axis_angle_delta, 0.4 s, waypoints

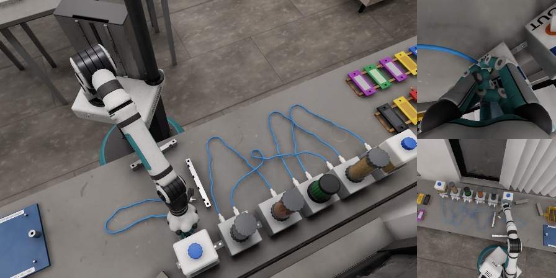R 544 485 59, 37 24 -90, 74 50 45, 25, tips 0 25 105, 8 -17 144, -16 -19 77, 4 -11 122, -10 -17 145. Base. Camera 653 577 1097, -43 -9 -90, -20 98 0

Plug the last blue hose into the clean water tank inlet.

position: 0.8 0.7 -0.2; rotation: 0.62 -0.77 0.13 4.2; gripper: 3.2; thumb: 0.0 0.3 -0.5; index: -1.2 1.6 -0.8; middle: 0.3 0.2 1.6; ring: 0.9 -0.7 -1.7; little: 1.4 1.5 -0.9
base: -0.1 0.0 0.0
